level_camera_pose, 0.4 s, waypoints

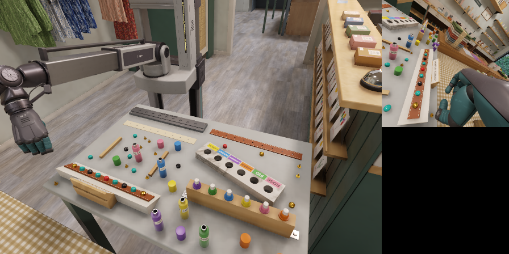R -451 448 475, 1 100 0, 61 0 -80, 3, tips 18 31 104, 19 62 104, 6 36 87, -9 31 78, -18 32 70. Base. Camera 581, -3 62 78, 100 5 0
R387612369501600500561500420003t500500500i500500500m500500500r500500500l500500500 B500500500

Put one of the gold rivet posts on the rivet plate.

R383617366501600500565500424003t500501501i500501500l500500501
